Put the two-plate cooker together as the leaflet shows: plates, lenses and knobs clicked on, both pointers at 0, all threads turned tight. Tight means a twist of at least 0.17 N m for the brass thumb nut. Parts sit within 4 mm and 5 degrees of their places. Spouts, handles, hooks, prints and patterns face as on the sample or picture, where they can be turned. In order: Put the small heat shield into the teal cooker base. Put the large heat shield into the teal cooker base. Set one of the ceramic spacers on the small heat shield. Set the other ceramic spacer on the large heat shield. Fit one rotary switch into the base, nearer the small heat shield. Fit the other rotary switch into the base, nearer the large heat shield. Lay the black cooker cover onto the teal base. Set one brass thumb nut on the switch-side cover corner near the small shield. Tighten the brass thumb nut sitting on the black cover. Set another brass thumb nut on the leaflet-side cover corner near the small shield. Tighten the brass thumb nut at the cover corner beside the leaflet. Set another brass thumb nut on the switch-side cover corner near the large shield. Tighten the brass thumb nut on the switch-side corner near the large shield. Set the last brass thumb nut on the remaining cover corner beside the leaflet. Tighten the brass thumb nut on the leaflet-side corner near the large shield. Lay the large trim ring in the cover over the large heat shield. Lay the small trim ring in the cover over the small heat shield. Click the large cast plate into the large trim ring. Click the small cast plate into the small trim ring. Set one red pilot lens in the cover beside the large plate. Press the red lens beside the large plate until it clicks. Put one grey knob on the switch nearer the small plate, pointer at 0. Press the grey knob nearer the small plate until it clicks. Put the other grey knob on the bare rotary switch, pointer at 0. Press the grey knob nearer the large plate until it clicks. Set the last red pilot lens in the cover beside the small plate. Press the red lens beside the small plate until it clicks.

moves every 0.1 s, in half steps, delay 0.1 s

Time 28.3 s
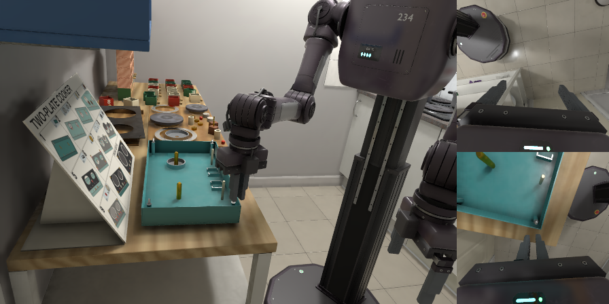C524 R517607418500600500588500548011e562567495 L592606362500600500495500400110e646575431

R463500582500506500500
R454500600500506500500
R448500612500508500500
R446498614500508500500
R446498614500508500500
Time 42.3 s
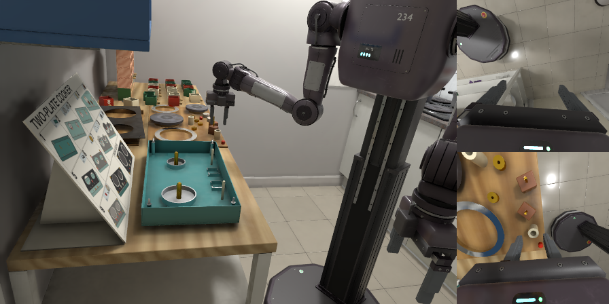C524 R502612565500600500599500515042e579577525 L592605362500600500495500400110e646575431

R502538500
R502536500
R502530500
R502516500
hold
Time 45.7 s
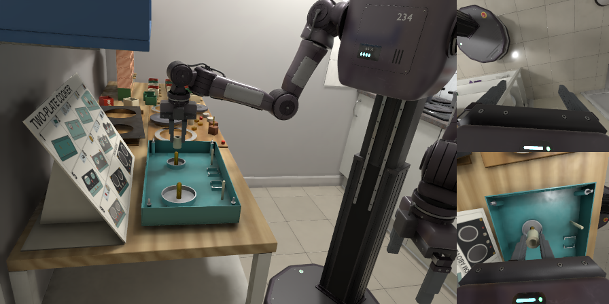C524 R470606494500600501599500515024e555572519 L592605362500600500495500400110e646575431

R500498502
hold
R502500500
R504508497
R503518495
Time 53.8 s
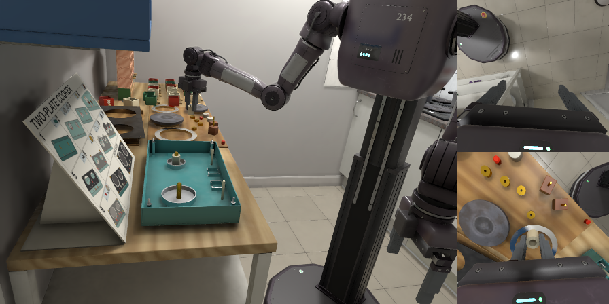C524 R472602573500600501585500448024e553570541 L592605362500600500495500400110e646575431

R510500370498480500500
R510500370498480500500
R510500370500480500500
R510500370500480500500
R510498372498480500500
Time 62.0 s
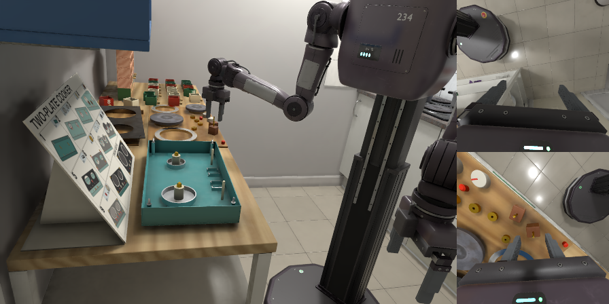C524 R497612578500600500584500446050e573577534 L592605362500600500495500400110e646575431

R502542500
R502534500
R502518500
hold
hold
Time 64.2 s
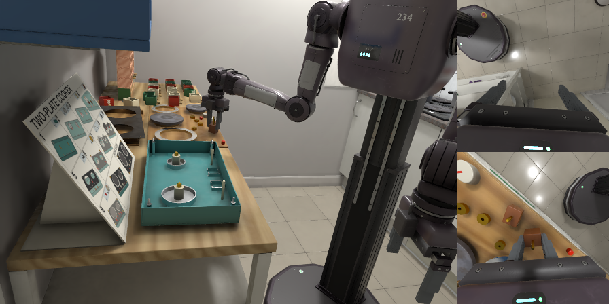C524 R497618578500600500584500446033e575577533 L592605362500600500495500400110e646575431

R500416488500496500500e487498517
R492434467500476500500e487498508
R482460446500452500500e486498492
R476482429500440500500
R477494419498436500500
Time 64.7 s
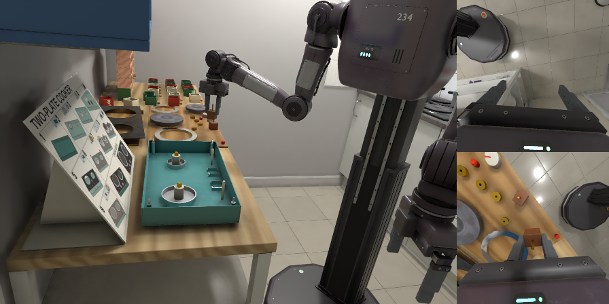C524 R493602567500600501597500474033e571577533 L592605362500600500495500400110e646575431

R477498413498434500500
R479498408500434500500
R482498406500436500500
R488498403498436500500
R493498398498434500500
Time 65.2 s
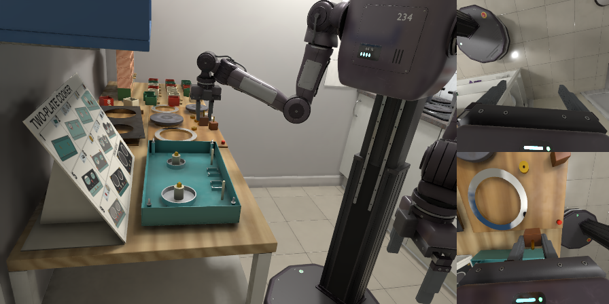C524 R487602544500600500595499530033e570577527 L592605362500600500495500400110e646575431

R497496397500436500500
R503498396500436500500
R509498399498436500500
R516498399498436500500
R522498400498434500500
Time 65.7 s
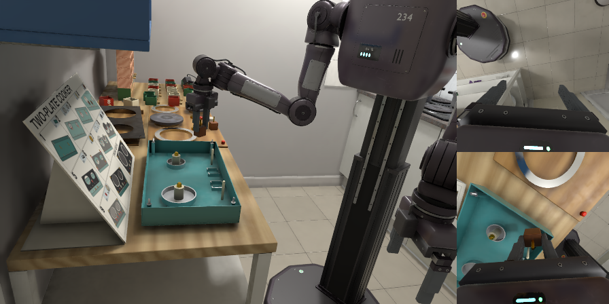C524 R487602515500600500560499580033e571576518 L592605362500600500495500400110e646575431

R531498405498436500500
R537498414500436500500
R544500420500436500500
R548506430498438500500e525500493
R539528448498454500500e523506516
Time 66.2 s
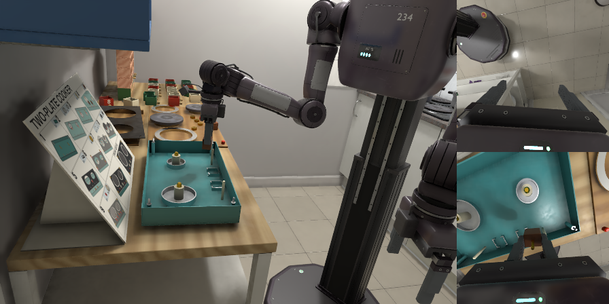C524 R496602490500600500501500600033e577575511 L592605362500600500495500400110e646575431

R527554469500472500500e515506528
R514560485500488498500e507504525
R504550497
R500528502498500500500
hold
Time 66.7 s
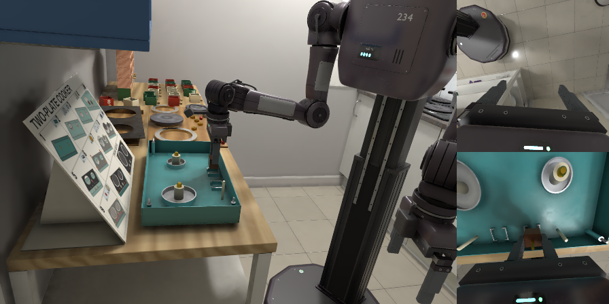C524 R501615484501600500482500598033e581576517 L592605362500600500495500400110e646575431

hold
hold
hold
hold
Re494502513
hold
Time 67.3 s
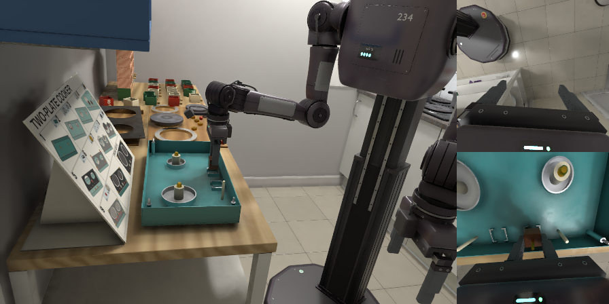C524 R501615484500600500482500598033e582577517 L592605362500600500495500400110e646575431

R502502502497500493500
R504506499490500481500
R506510497490500481500
R504512497
R499508504
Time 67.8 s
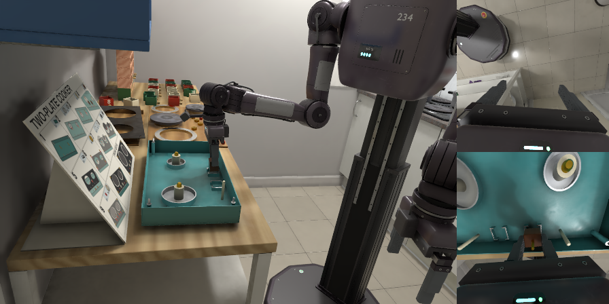C524 R501617483510599495482507598033e580576512 L592605362500600500495500400110e646575431

R496500509
R495500507
R497500505
R498500502506500509500
R500504502512500520500
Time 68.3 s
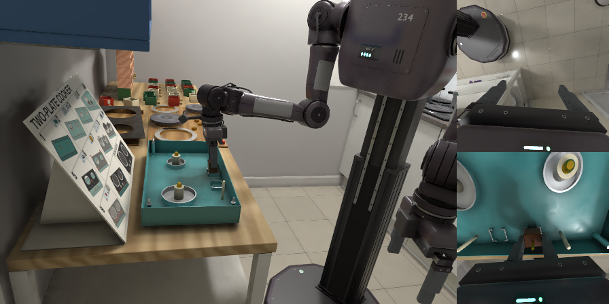C524 R501618484511599494482508598033e580576512 L592605362500600500495500400110e646575431

R502508502510500521500
R502510500
R502510500
R502508500
hold
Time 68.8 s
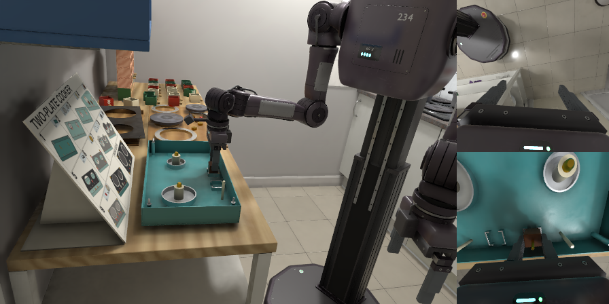C524 R501620484500600501482499598033e581577521 L592605362500600500495500400110e646575431

R502500502
hold
hold
R502500502500500500512
hold
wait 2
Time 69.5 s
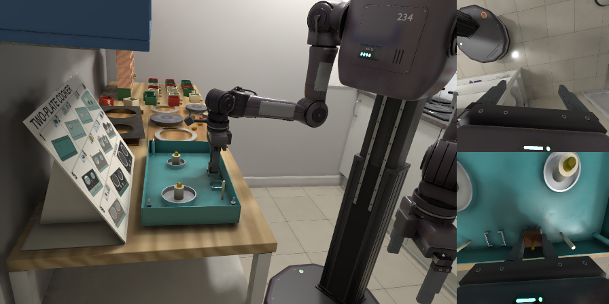C524 R501621484500600500482500598033e581577522 L592605362500600500495500400110e646575431

hold
hold
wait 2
R502478500
R502458500
R502452502
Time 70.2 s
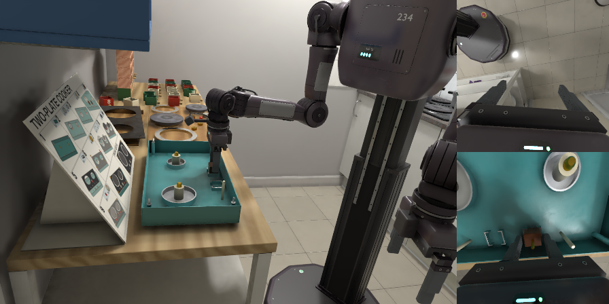C524 R501619483500600501482499598045e581577521 L592605362500600500495500400110e646575431

R497456507500502500505
R482458526500510500500
R467464551500520500500
R452480578500530500500
R446494600500538500500
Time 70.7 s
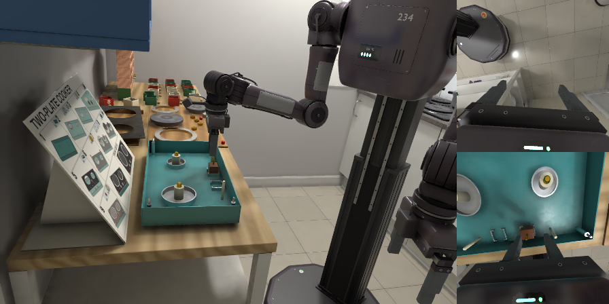C524 R498608489500600500490500599048e579576517 L592606362500600500495500400110e646575431

R454498610500540500500
R469498616500538500500
R482498619500536500500
R490498622500536500500
R498498620502536502500
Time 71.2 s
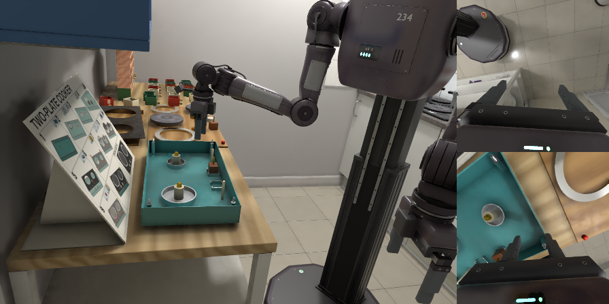C524 R487607519501600500526500597050e573576519 L592605362500600500495500400110e646575431

R506498621502538502500e494502534
R515498621500538500500
R523498620500538500500
R532498616502540500500
R538500613502540500500
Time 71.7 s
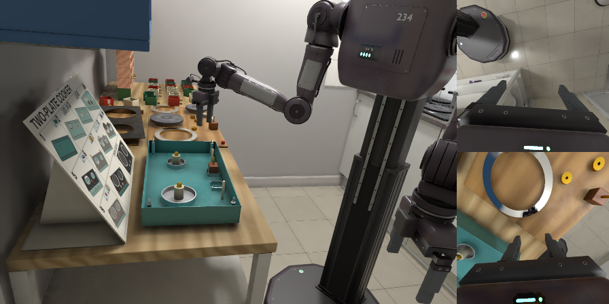C524 R489607552500600499558501581050e571577525 L592605362500600500495500400110e646575431

R535500609502538502500
R526500603502536502500
R516500595500534500500
R508500584500532500500
R502500567502526500500
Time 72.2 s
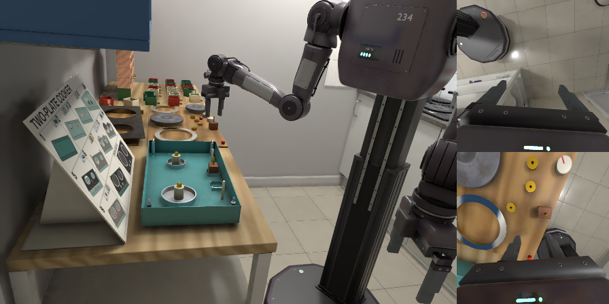C524 R496607582500600499583500555050e568576533 L592605362500600500495500400110e646575431

R501498549502520500500
R503498526
R504498509
hold
hold
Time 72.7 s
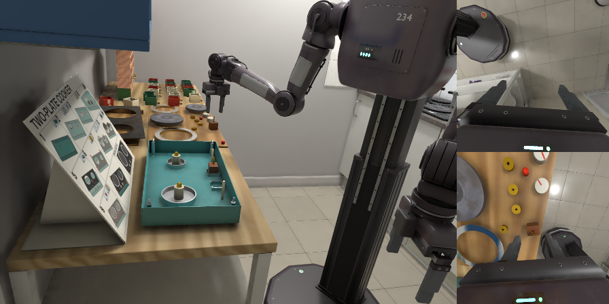C524 R496608593500600500591500542050e565575539 L592605362500600500495500400110e646575431

R504516497500498500500
R504536497500494500500
R504544497
R504542499
R504540499
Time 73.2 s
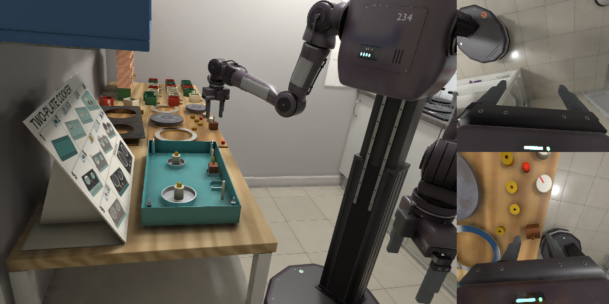C524 R497614593500600500590500544050e566575538 L592605362500600500495500400110e646575431

R502536500
R502520500
hold
R502498500
R502498500500500500470
hold
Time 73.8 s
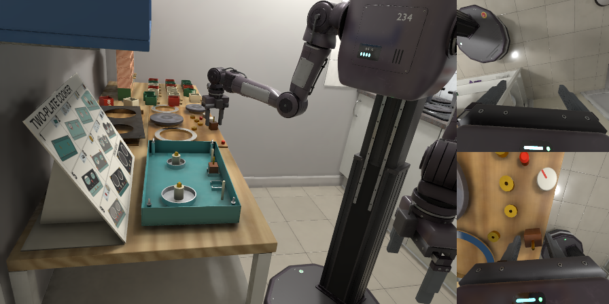C524 R497622593500600500590500544050e568576538 L592605362500600500495500400110e646575431

hold
hold
hold
hold
hold
hold
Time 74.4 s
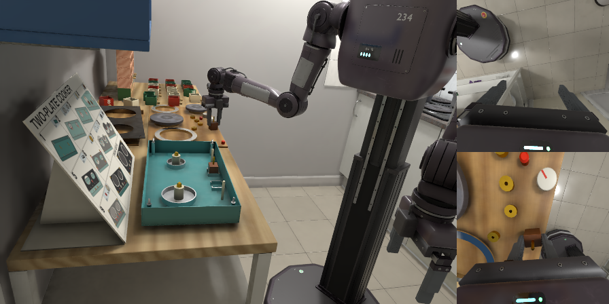C524 R497622593500600500590500544034e568576538 L592605362500600500495500400110e646575431

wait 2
R502472500
R502446500
R504422497
R503414485500496500500e490498502
R502432445500484500500
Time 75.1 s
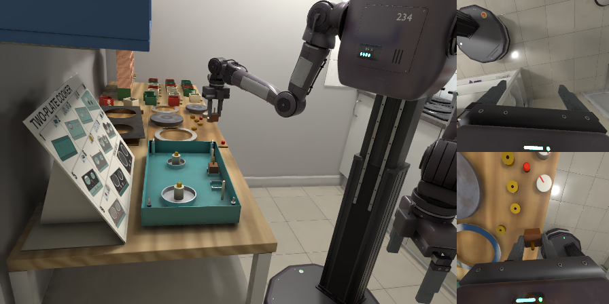C524 R497609592500600500589500545034e566575537 L592605362500600500495500400110e646575431

R500460400500470500500
R487482378500462500500
R475494377498460500500
R469498378498462500500
R467500378498464500500
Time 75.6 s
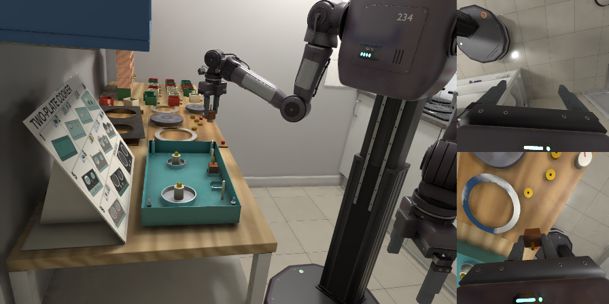C524 R492602564500600500572500570034e569576529 L592605362500600500495500400110e646575431

R473500377498466500500
R482500373498468500500
R492498371500468500500
R500498372500468500500e508500486
R509498374498468500500
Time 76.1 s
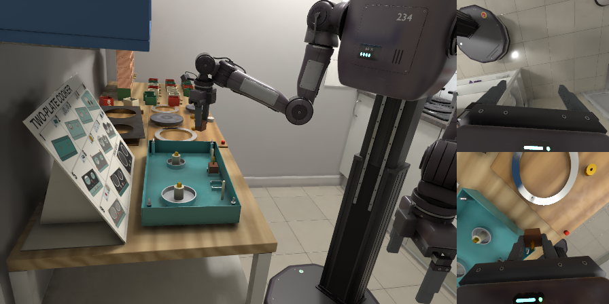C524 R486602529500600501546499589034e571576522 L592605362500600500495500400110e646575431

R517498375498468500500
R527498375498468500500
R536498377500468500500
R547500381500466500500
R552500384498464500500
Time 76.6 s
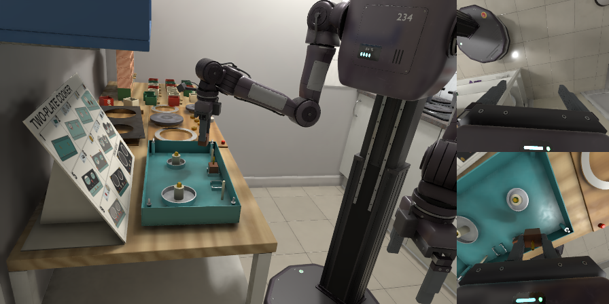C524 R494602491500600501513499599034e575576517 L592605362500600500495500400110e646575431

R552498384498464500500
R548504385498464498500
R536530408500470498500
R523556437500478500500
R511562471498488500500
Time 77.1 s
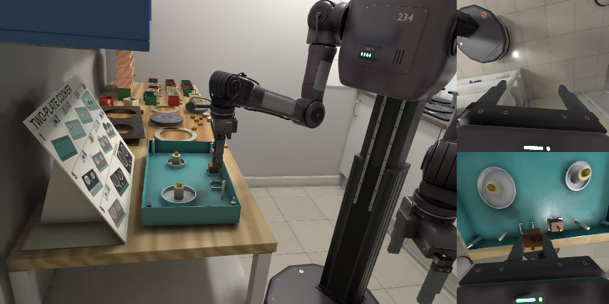C524 R504606465500600501485499599034e576576512 L592606362500600500495500400110e646575431

R503552495
R501530504
hold
hold
hold
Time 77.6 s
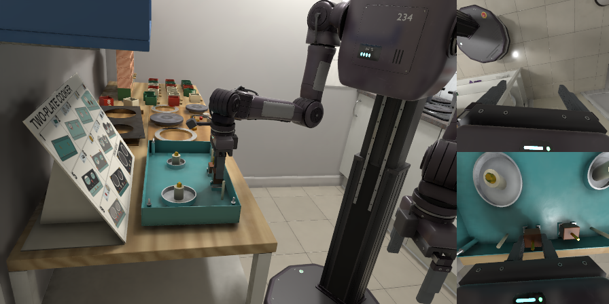C524 R505615463500600500481500598034e576576515 L592605362500600500495500400110e646575431

hold
hold
R501498504
hold
hold
hold
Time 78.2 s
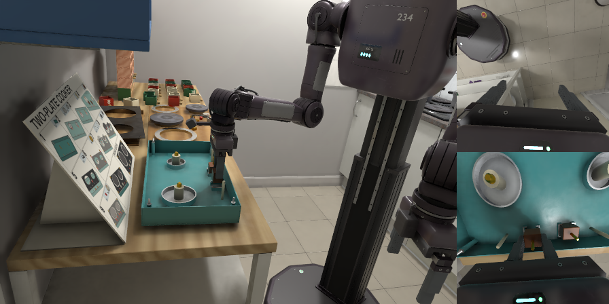C524 R505615463500600500481500598034e576576515 L592605362500600500495500400110e646575431

R502502500494500489500
R504508497488500478500
R503510495491500483500
R502510500
R497506507
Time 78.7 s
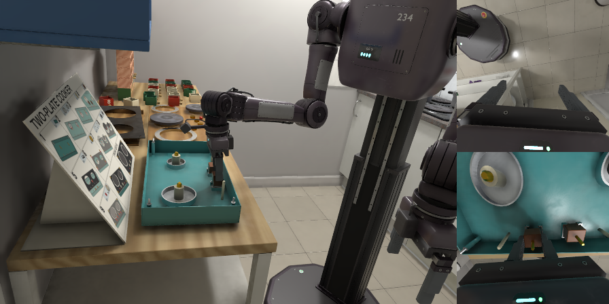C524 R505618462511599494482508598034e577575508 L592606362500600500495500400110e646575431

R496500509
R495500507
R494498503502500502500
R496502503507502513500
R500504502510500522500
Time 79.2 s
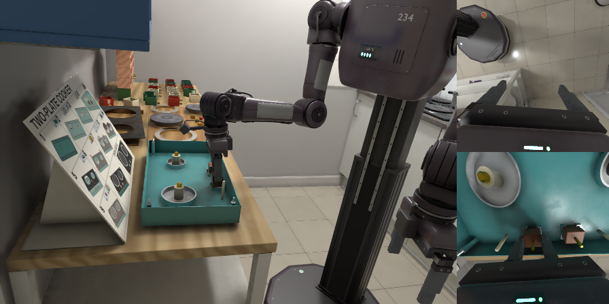C524 R505618463510599496482506598034e576575508 L592606362500600500495500400110e646575431

R500508500508500519500
R500510500
R500508500
R502506500
hold
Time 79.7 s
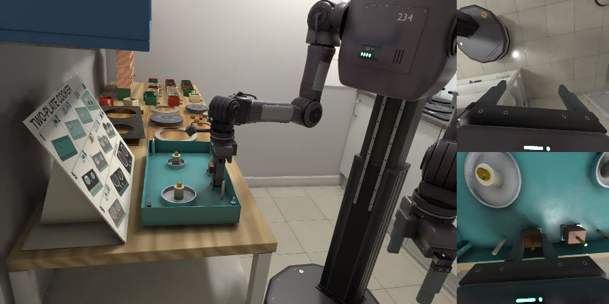C524 R505620462500600500482500598034e575576517 L592605362500600500495500400110e646575431

R500500502
hold
hold
R500500502500500500512
hold
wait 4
